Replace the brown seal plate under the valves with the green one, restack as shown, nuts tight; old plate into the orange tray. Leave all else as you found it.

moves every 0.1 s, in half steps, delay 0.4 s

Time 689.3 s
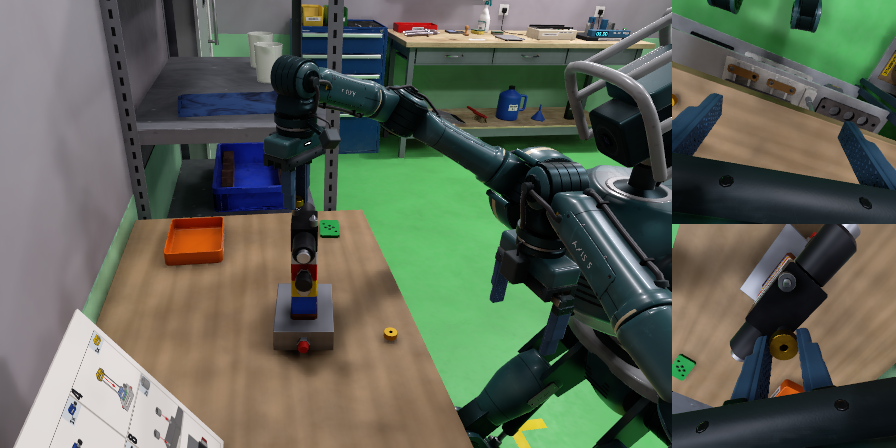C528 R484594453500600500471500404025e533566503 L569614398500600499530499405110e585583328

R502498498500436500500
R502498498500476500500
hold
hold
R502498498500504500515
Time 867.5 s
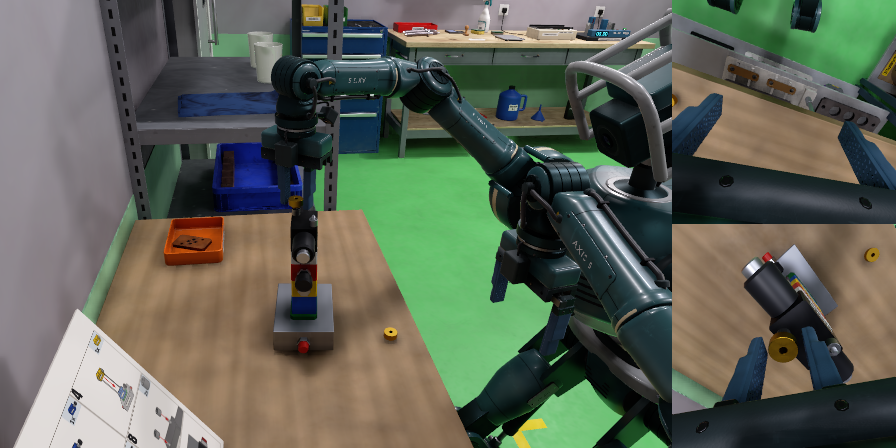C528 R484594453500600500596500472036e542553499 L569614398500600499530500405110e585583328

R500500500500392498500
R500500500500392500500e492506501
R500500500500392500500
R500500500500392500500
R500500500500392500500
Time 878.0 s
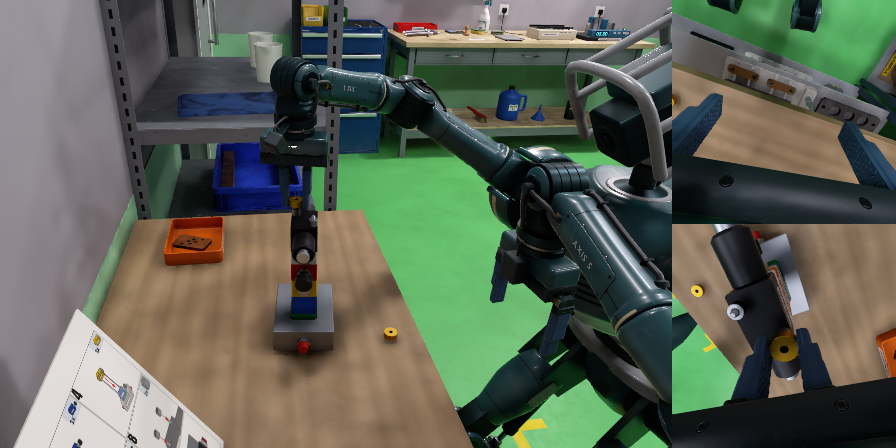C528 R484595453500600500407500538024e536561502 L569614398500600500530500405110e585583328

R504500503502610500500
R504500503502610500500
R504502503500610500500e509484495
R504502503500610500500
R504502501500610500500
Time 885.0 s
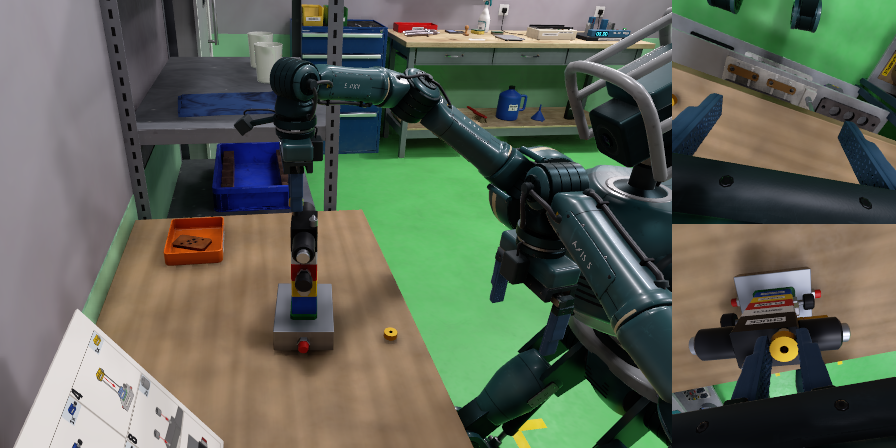C528 R483595453500600499514501599024e538558502 L569614398500600500530500405110e585583328

R504500501500610500500
R502500500500610500500
R502500500500610500500e505494497
R502500500500612500500e498502502
R502500500500610500500
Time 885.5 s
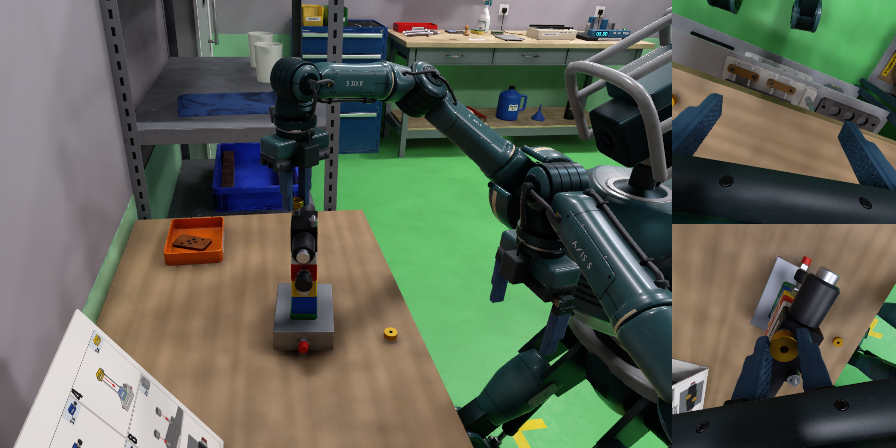C528 R484595453500600500592500539024e541554500 L569614398500600500530500405110e585583328

R502500500500602500500
R502500500500566500500
hold
hold
hold
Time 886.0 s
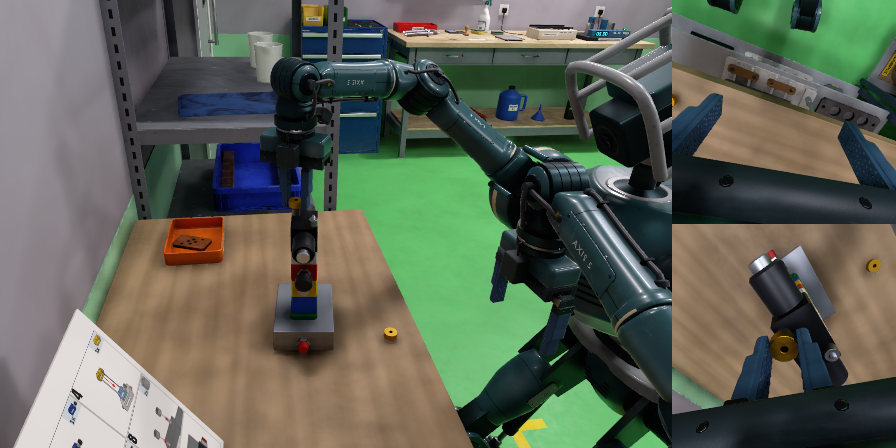C528 R484595453500600500588500452024e541553499 L569614398500600499530500405110e585583328

R502500500500496500514
R502500500500486500512
R500500500500448500500
R498500500500410500500
R498500502500392500500
R500500500500390500500
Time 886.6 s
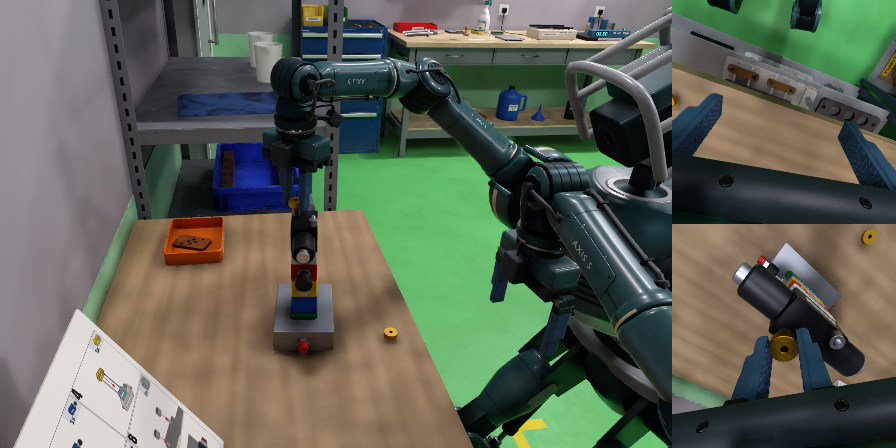C528 R484595453500600500584500446036e542553499 L569614398500600499530500405110e585583328

R500500500500392500500
R500500500500390500500
R500500500500388500500
R500500500500388500500
R500500500500390500500
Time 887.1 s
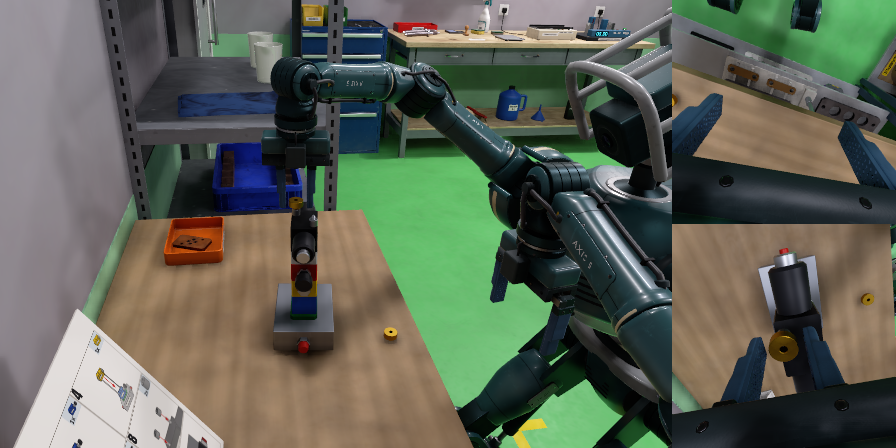C528 R484595453500600500597500525036e539557501 L569614398500600499530500405110e585583328

R500500500500390500500e496506501
R500500500500390500500
R500500498500388500500
R500500500500390500500
R500500500500390500500
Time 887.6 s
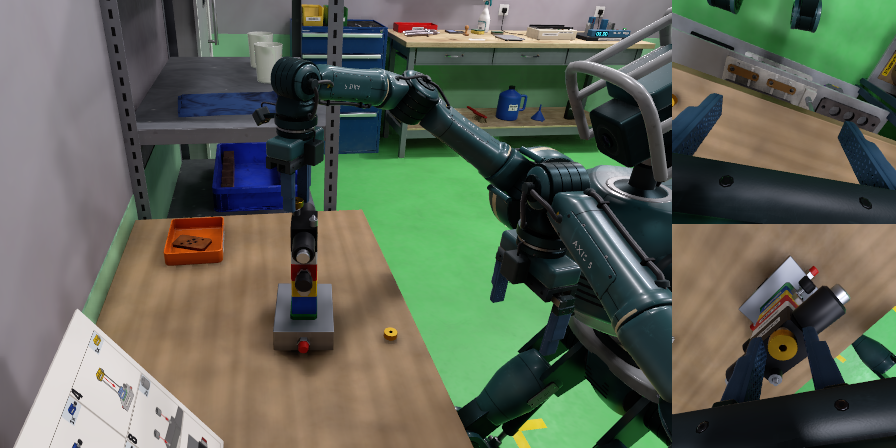C528 R484595453500600500529500596036e537560502 L569614398500600499530500405110e585583328

R500500500500388500500
R500502500500390500500
R500500500500390500500e498504502
R500500500500390500500
R500500500500388500500
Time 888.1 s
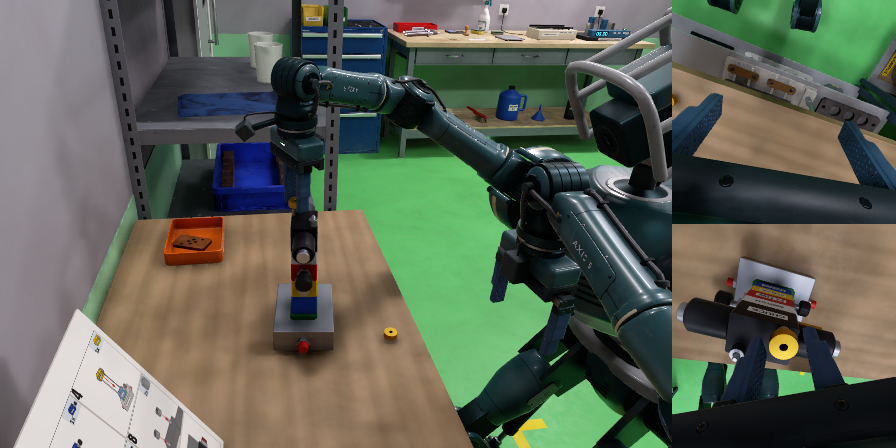C528 R484595453500600500433500574036e535563503 L569614398500600499530500405110e585583328

R500500500500390500500
R500500500500390500500
R500500500502388500500
R500500500502390500500
R500500498500390500500e498502498
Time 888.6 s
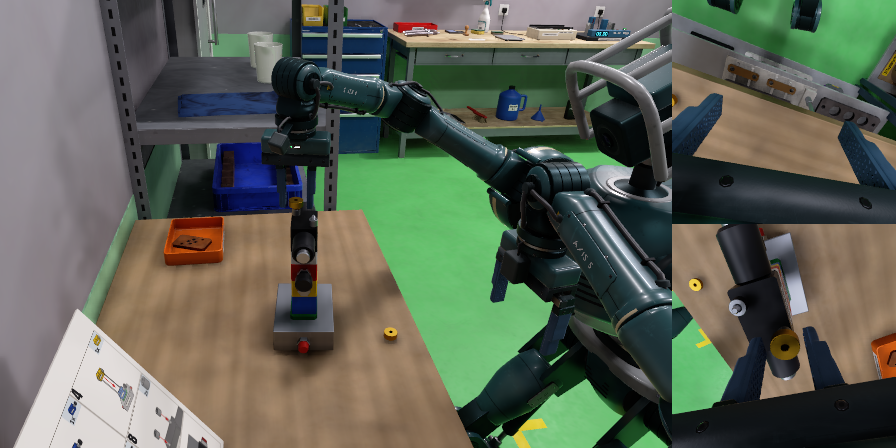C528 R484595453500600500402500482036e534565504 L569614398500600499530500405110e585583328

R500500500500388498500e502494498
R500500500500388500500
R500498498500388500500e500498498
R500500500500398500464
R500500500500438500500
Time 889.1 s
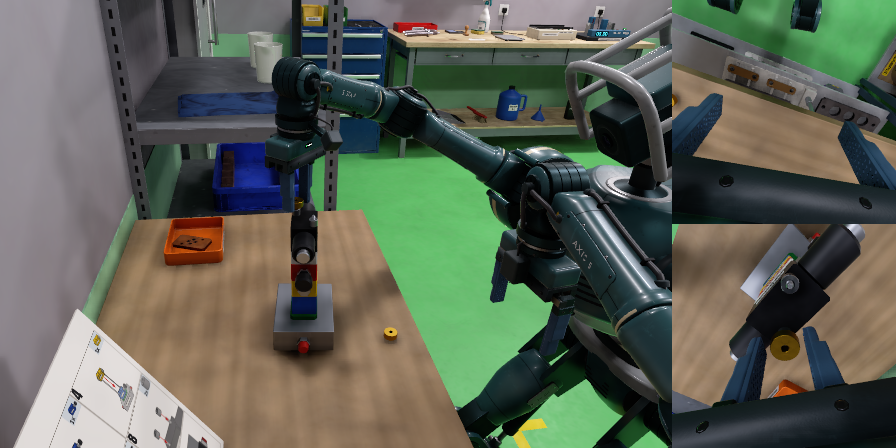C528 R484595453500600500464500407036e533567503 L569614398500600499530500405110e585583328

R500502500500490500500
R500502500500548500500
R500502500500590500500
R500502500500608500500
R500502500500614500500e506488499
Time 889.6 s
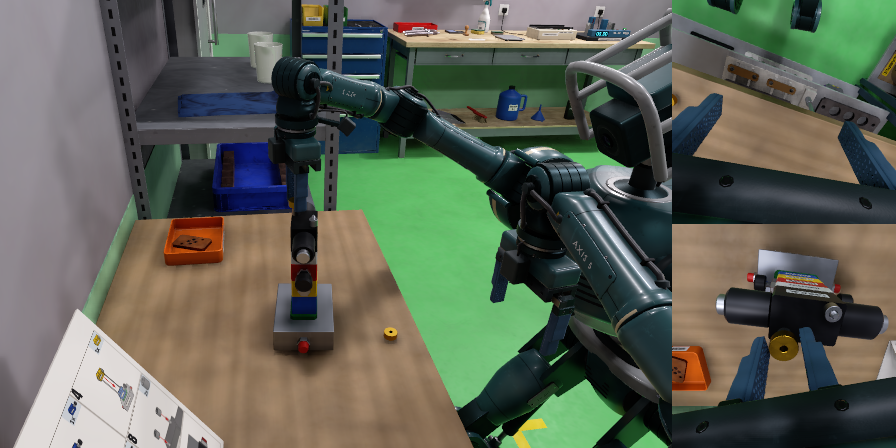C528 R484595453500600499540500408025e533567504 L569614398500600499530500405110e585583328

R500502500500612500500
R500502502500614500500
R500502502500612500500
R500502502500612500500
R500502502500614500500e508486499
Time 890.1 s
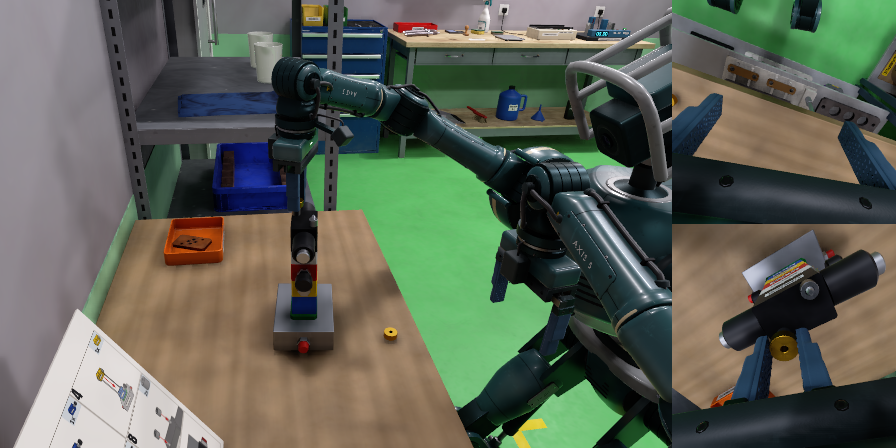C528 R484595453500600500457500410024e534565503 L569614398500600499530500405110e585583328

R502502502500614500500
R502502502500614500500
R502502502500612500500
R502502502500614500500
R502502502500614500500
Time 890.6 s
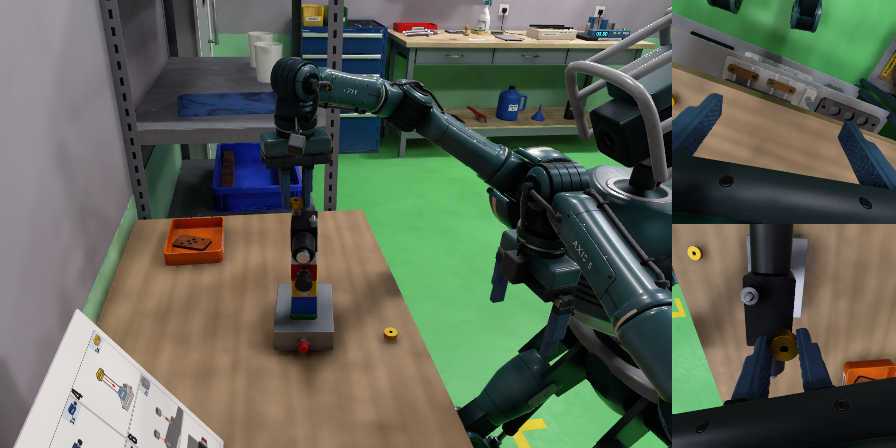C528 R484595453500600500400500501024e536562502 L569614398500600500530500405110e585583328

R504502503500614500500e510484500
R504502503500612500500
R504502503500614500500
R504502503502614500500
R504502503502616498500
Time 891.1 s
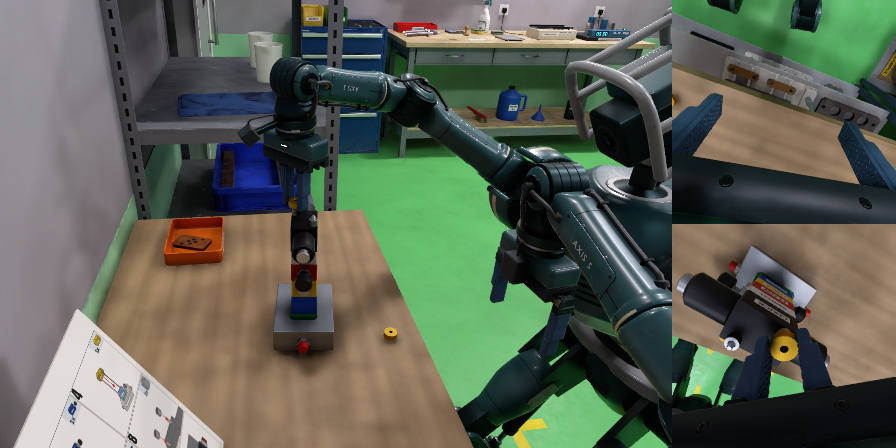C528 R483595453500600499441500581024e537559502 L569614398500600500530500405110e585583328

R500502502500618500500
R497502504500616500500e512484492
R499502504500608500500
R499502504502570500500
R501502504500526498500
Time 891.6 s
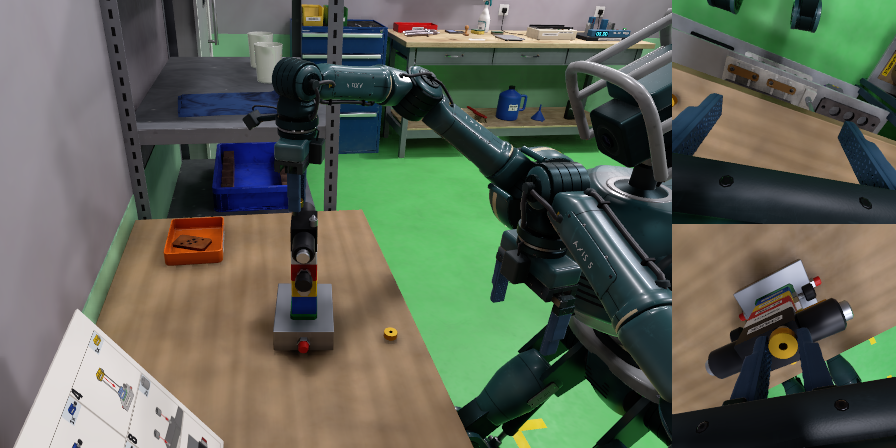C528 R484595453500600500539500592025e539556501 L570614398500600500530500405110e585583328

R502502502500508498500
hold
hold
R502500502500502500515
R502500502500502500512
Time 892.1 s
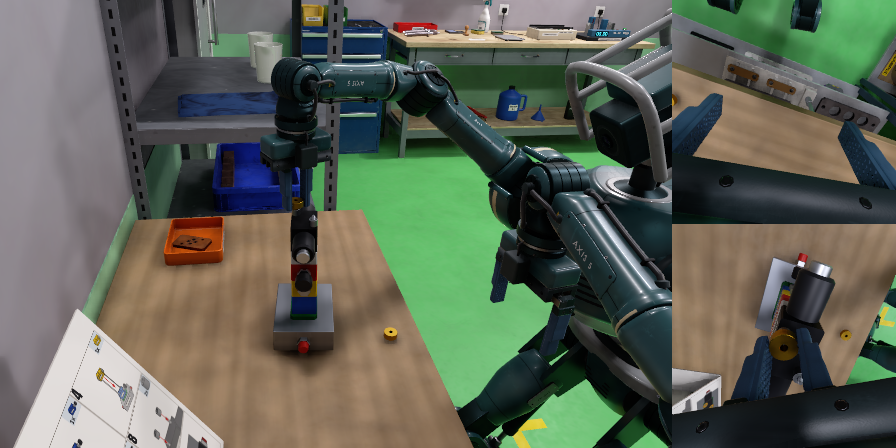C528 R484595453500600499584501553024e541554500 L569614398500600500530500405110e585583328

hold
hold
R500496500
R502474500500498500500
R509450497500492500500
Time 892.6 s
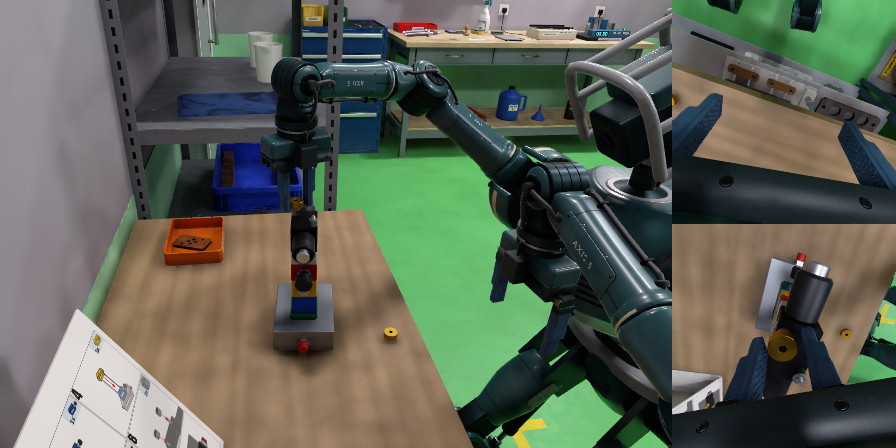C528 R484595453500600499585501552036e541554500 L569614398500600499530500405110e585583328

R532444489500482500500
R556454481502472500500
R573484478500468500500
R582516473500466498500
R577548476500464498500
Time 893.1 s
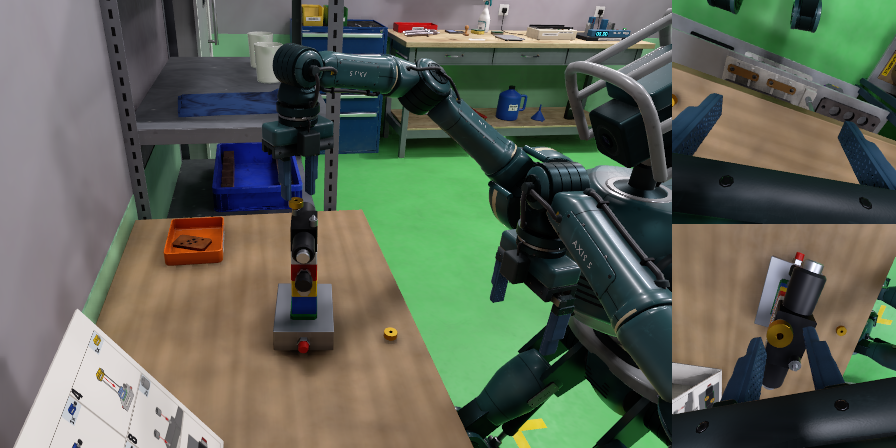C528 R489586452500600500580501560036e543552499 L569614398500600499530500405110e585583328

R571568477500462500500e508500538
R564580480498462500500
R556586483498462498500
R549592486500460498500
R545592487500462498500
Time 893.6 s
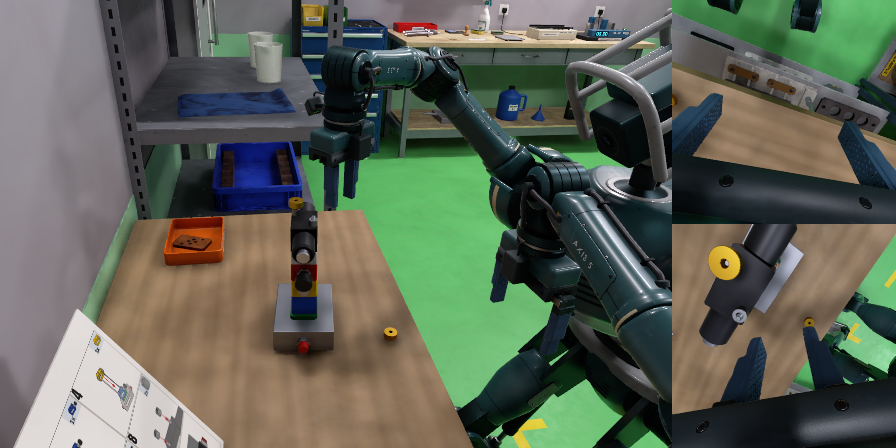C528 R508595445499600500556500583036e547549508 L569614398500600500530500405110e585583328

R541592487498462498500
R538594488498462500500e480524501
R536596490498462500500e481524495
R534596491500462500500
R528592492500464500500
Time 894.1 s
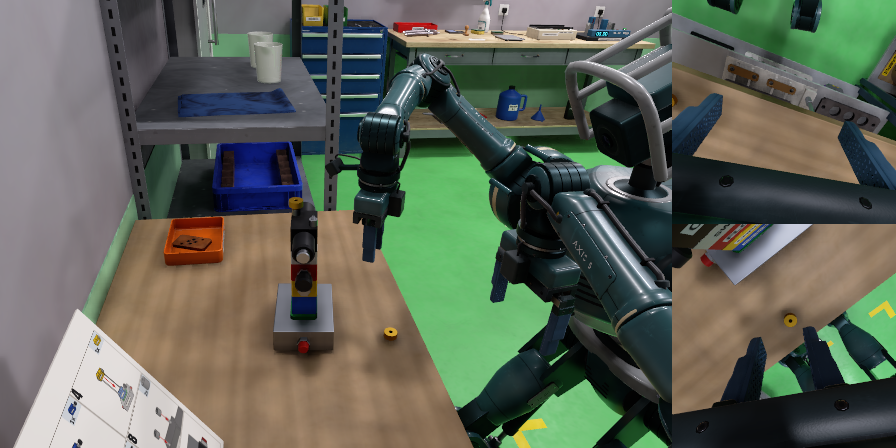C528 R520620441500600500523500597036e543555512 L569614398500600500530500405110e585583328

R524580492500470500500
R515548496500482500500
R504518499
hold
hold
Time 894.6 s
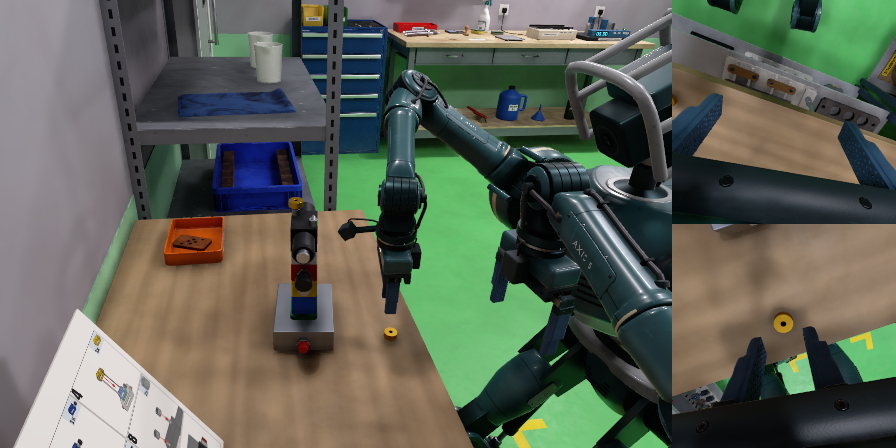C528 R527642439500600500494500600036e537562509 L569614398500600499530500405110e585583328

R502518500
R504538501498500500500
R502546500
R500544498
R502536498
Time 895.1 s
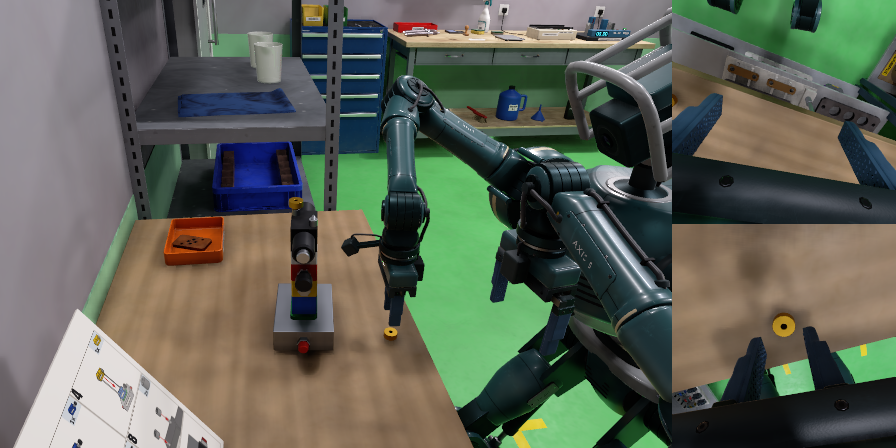C528 R528646439499600500491500600036e536564508 L569614398500600499530500405110e585583328

R502526500
R500512500
R500504500
hold
R500500500500500498464
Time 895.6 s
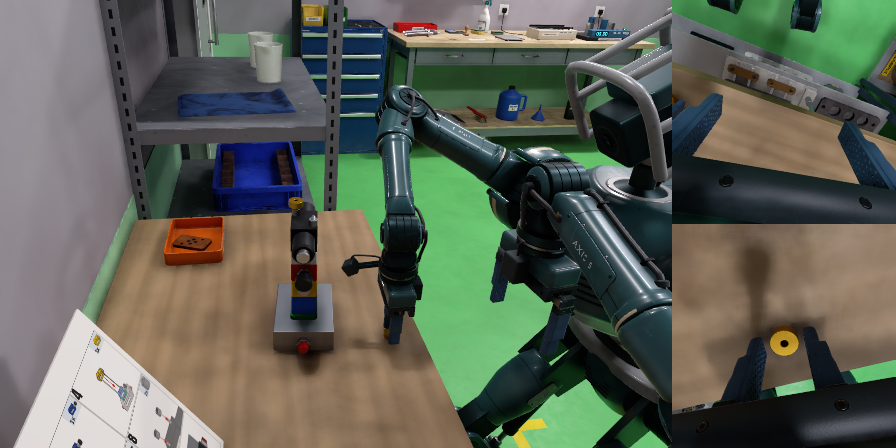C528 R528656439500600500491500600036e533568506 L569614398500600499530500405110e585583328

hold
hold
hold
hold
hold
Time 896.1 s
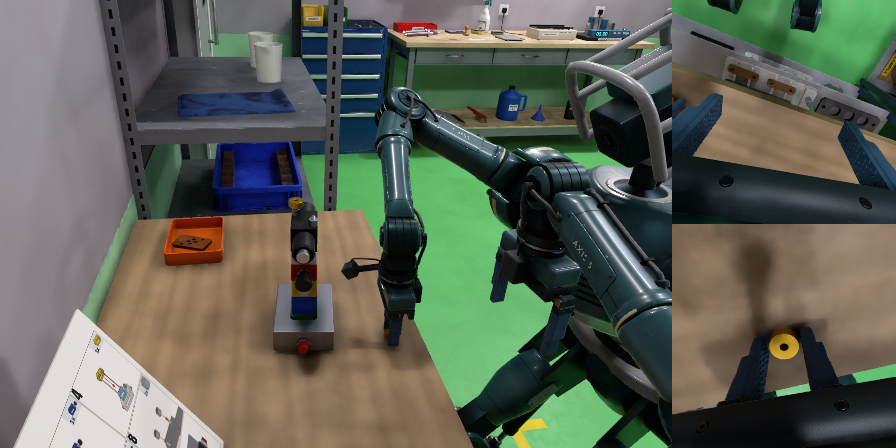C528 R528657439500600500491500600025e533569506 L569614398500600499530500405110e585583328

R500480500500496500500
R498458502500490500500
R498436502500480502500e518472515
R496424499500470502500
R492416499500464500500
R488418502500462500500
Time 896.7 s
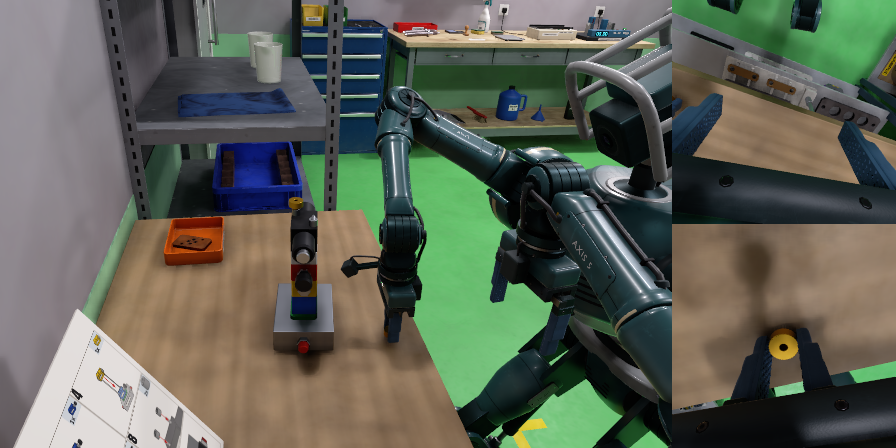C528 R528651439500600500486500599025e534567508 L569614398500600499530500405110e585583328

R483420503500462500500
R481420503500464500500
R475420502502464500500
R469422503502464500500
R465426502500464500500e507486495
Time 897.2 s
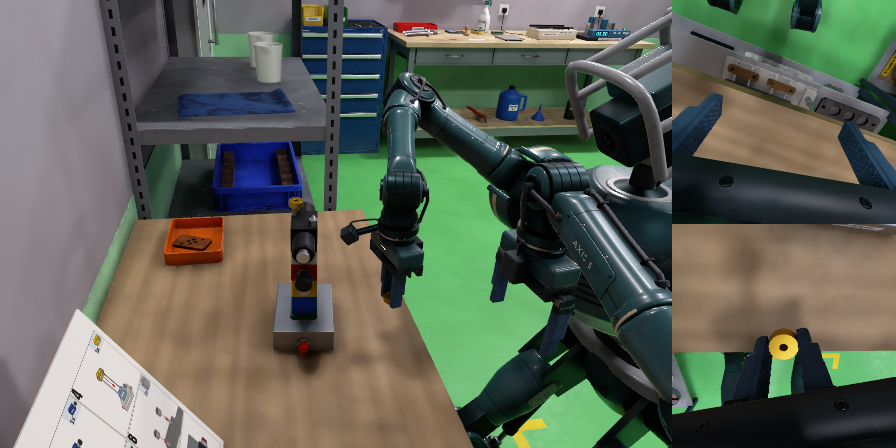C528 R525629440500600499454501589025e538562512 L569614398500600499530500405110e585583328

R459428503500462500500
R455432505500462500500
R448436506500464500500
R444440507500464502500
R440444506502462502500
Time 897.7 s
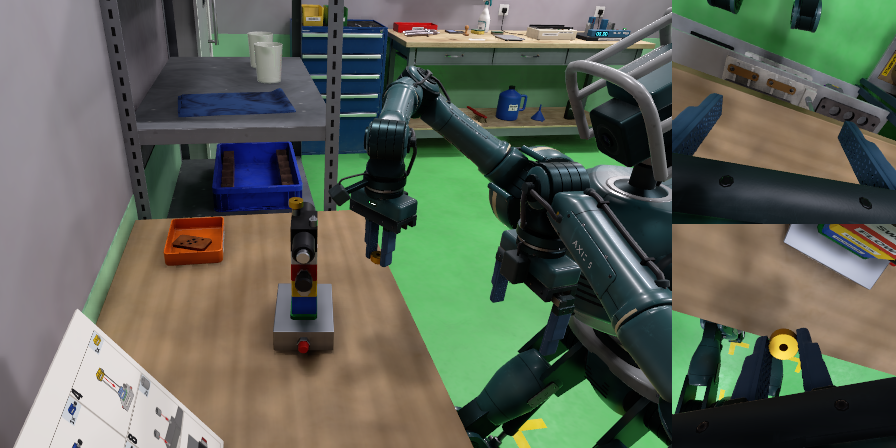C528 R517608440500600500427501568025e540559512 L569614398500600499530500405110e585583328

R436448508502462500500
R434452507500464500500
R438458506500466502500
R444464507500464502500
R467480503500444502500
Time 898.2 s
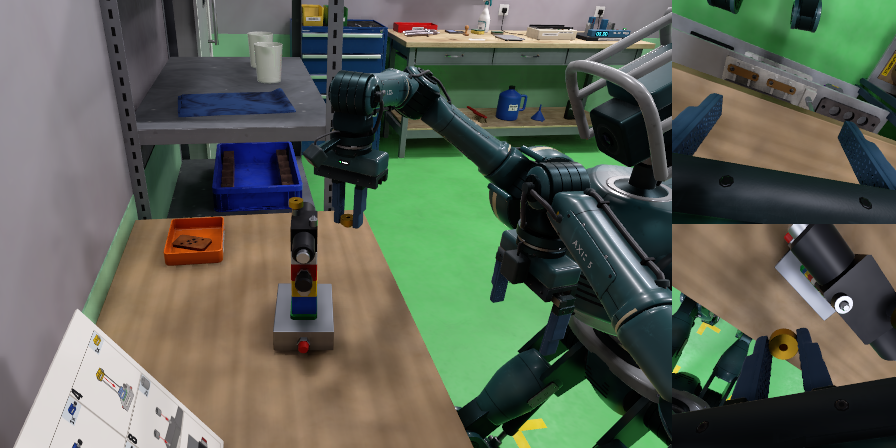C528 R503594442501600500409501542025e538558505 L569614398500600499530499405110e585583328

R488494500500420502500
R498500500502406502500e498504498
R500500500500404500500
R500500500500402500500e502496498
R500500502500404500500
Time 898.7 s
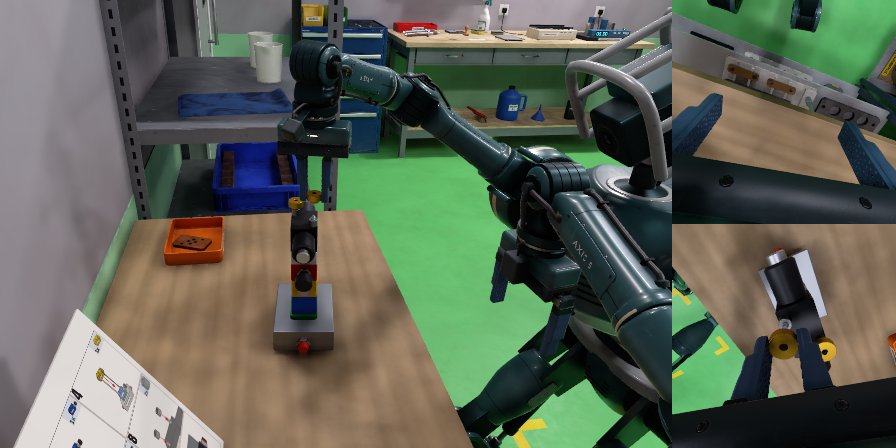C528 R492587443500600499400500495025e536560497 L569614398500600499530499405110e585583328

R502498500500404500500
R500500500500404500500e498502500
R500500500502404500500e505492497
R500500500502410500500
R500500498500444500500
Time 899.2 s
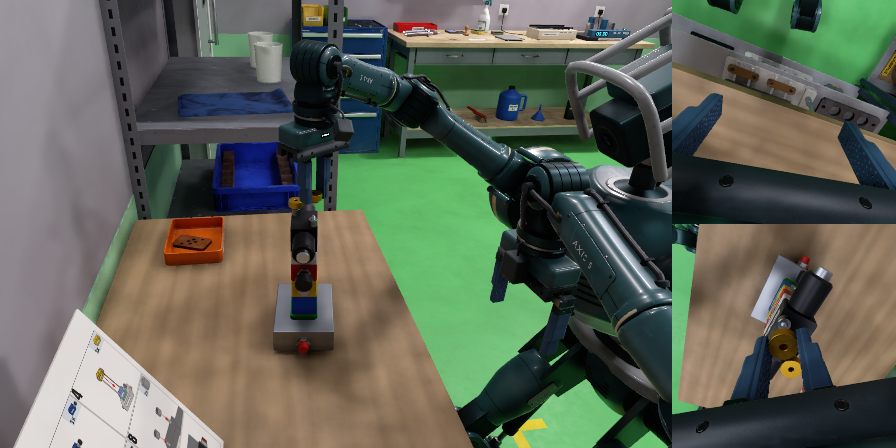C528 R492587443500600499448499415025e536560497 L569614398500600499530500405110e585583328

R500500500
R500500500500496500500
hold
R500500500
R500502500
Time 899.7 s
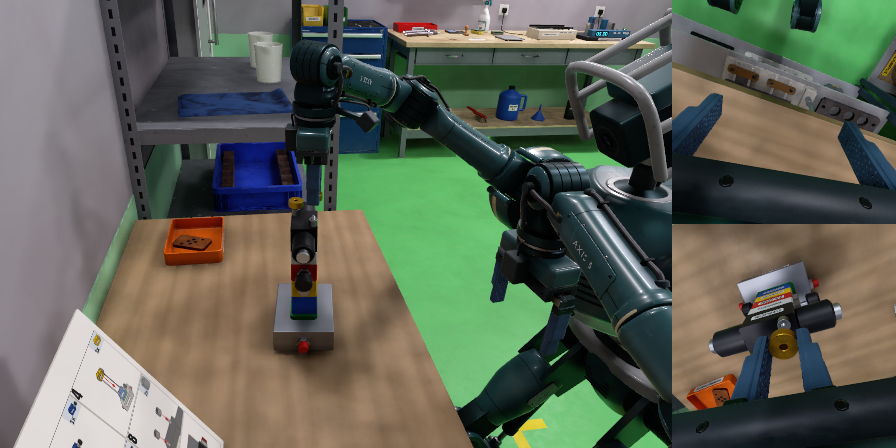C528 R492587443500600500497500400025e536560497 L569614398500600499530500405110e585583328

R500512500
R498524500
R498526500
R498522500
R500518500
R500518500
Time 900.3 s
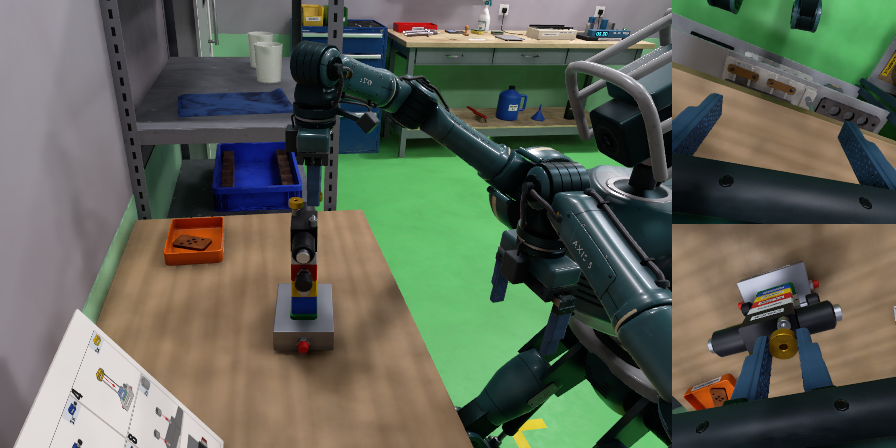C528 R492589443500600500497500400025e536561498 L569614398500600499530500405110e585583328

R500512500
hold
hold
R500502500500546498500e506490499
R500502500500592498500
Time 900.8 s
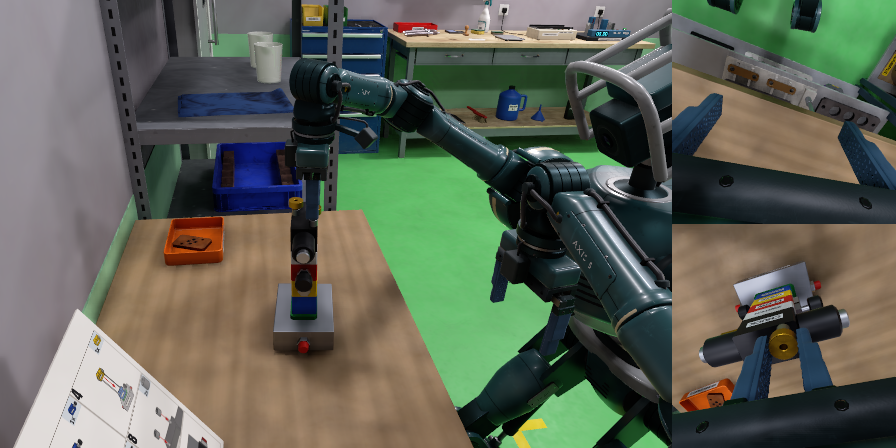C528 R491594443500600500497500400025e535563500 L569614398500600499530500405110e585583328

R500502500500612500500
R500502498500612500500
R500502498500612500500e511484498
R500502498500614500500
R500502498500614500500
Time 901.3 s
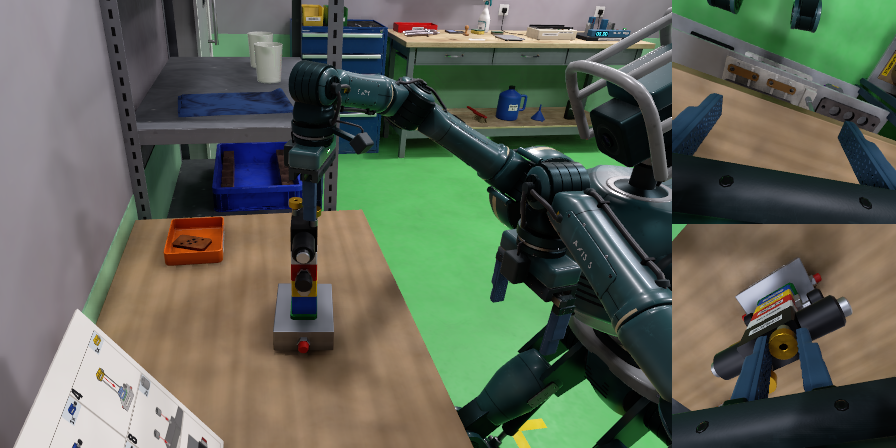C528 R491594443500600500456500410025e536561500 L569614398500600499530500405110e585583328

R498502498500614500500
R498502498500612500500
R498502498500612500500e513482494
R498502498500612500500
R496502497500614500500
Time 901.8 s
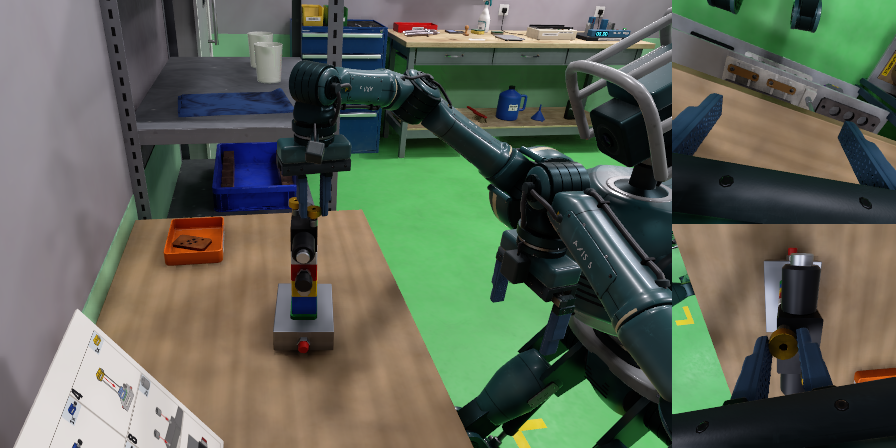C528 R492594444500600500400500493025e538558499 L570614398500600499530499405110e585583328

R496502499500614500500
R496502499502614500500
R496502499502614500500e514482488
R496502499502612502500
R496502501502614502500e505494495
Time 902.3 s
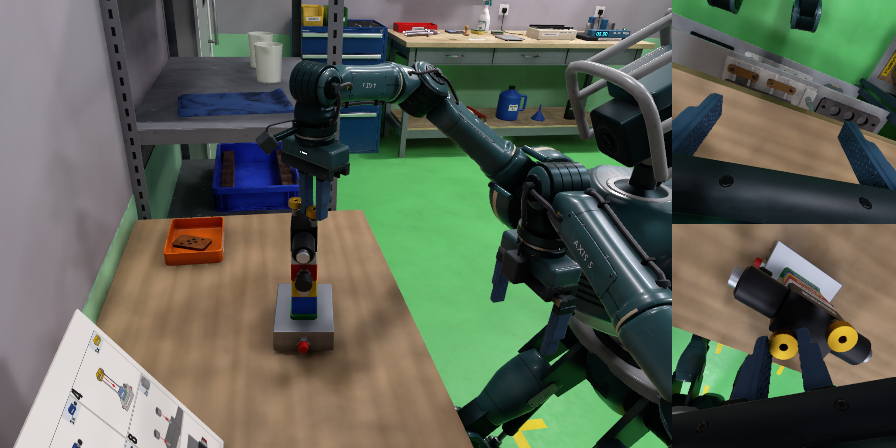C528 R492594443500600499451501587025e541554498 L570614398500600499530500405110e585583328

R496502501502612500500e498504500
R496502501502614500500
R495502503502614500500e496502501
R495502503502612500500
R495502503502614500500e498504502
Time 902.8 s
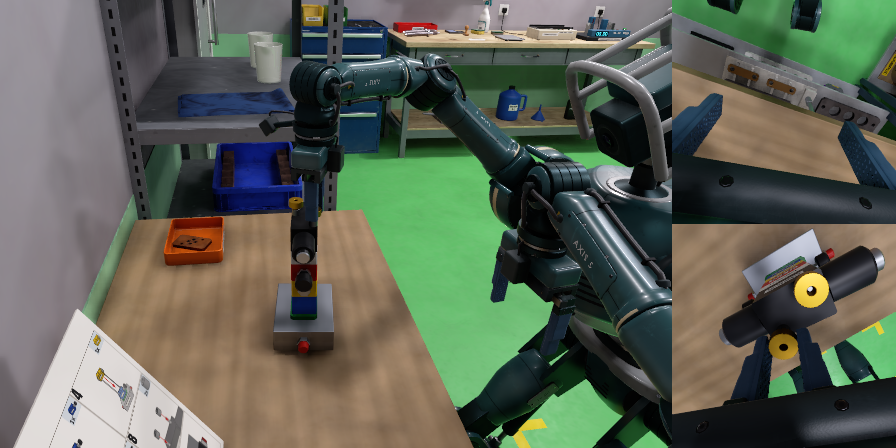C528 R492594443500600499542501591025e543551497 L570614398500600499530500405110e585583328

R497502504502612500500
R497502504500606500500
R497502504500568500500
hold
hold
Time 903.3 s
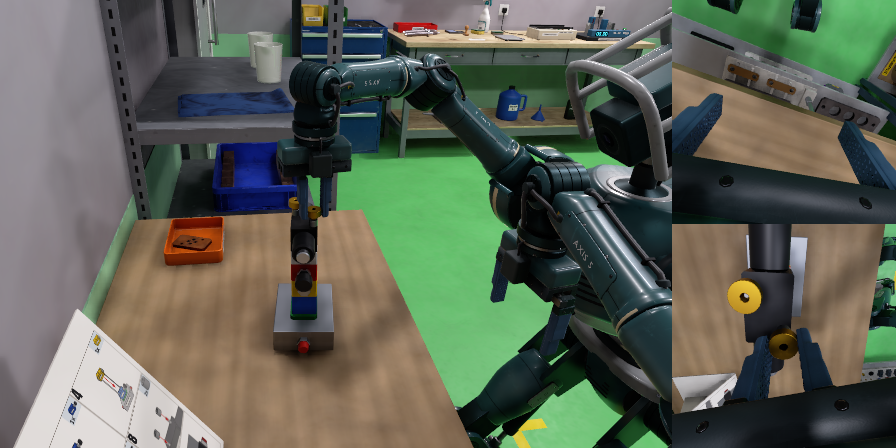C528 R492594443500600499600500499025e543551496 L569614398500600500530500405110e585583328

hold
R499502504502496500515
R499502504502486500511
R500502502500450500500
R500498500500414500500
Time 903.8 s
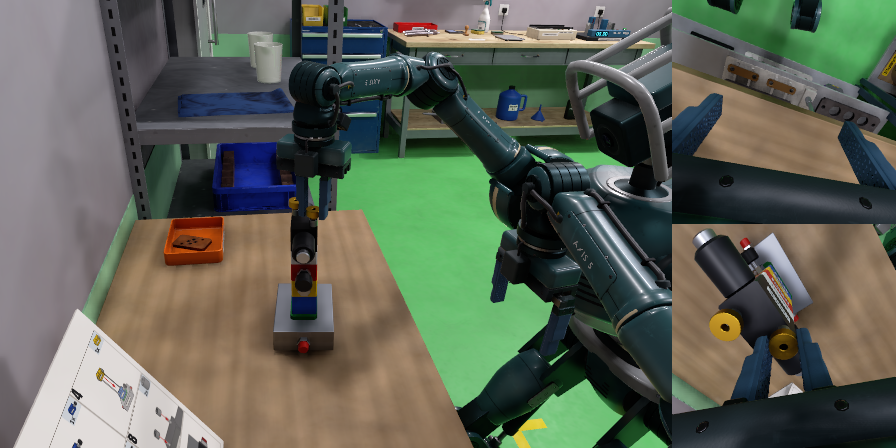C528 R492594443500600499595500470025e544550496 L569614398500600500530500405110e585583328

R500498500500396500500
R500500500500394498500
R500500500500394500500
R500500500500394500500
R500500500500394500500
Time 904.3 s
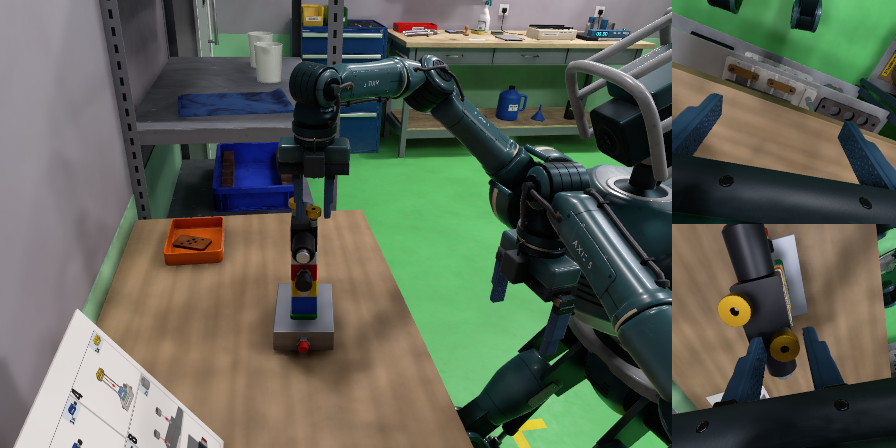C528 R492594443500600500597500523036e542552497 L569614398500600500530500405110e585583328

R498500500500392500500
R498500500500392500500e493510503
R500500500500392500500
R502500500500392500500
R500500500500394500500
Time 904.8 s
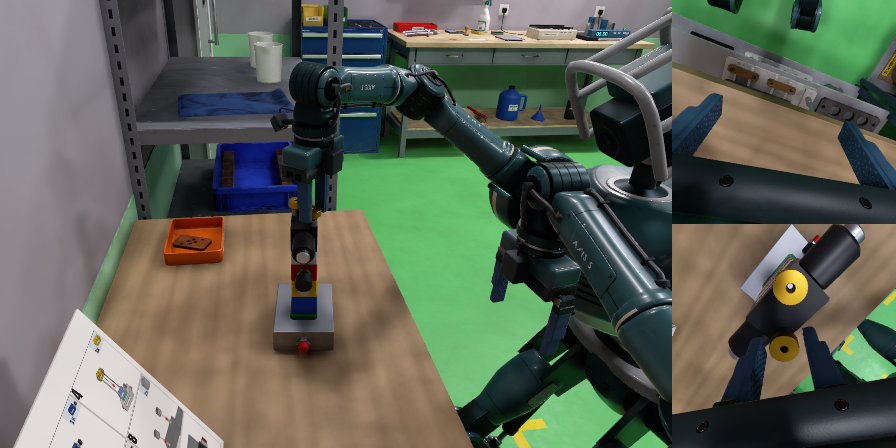C528 R491594443500600500535500594036e539557499 L569614398500600499530500405110e585583328

R500500500500392500500
R500500500500392500500
R500500498500392500500
R500500498500392500500e496508499
R500500500500392500500
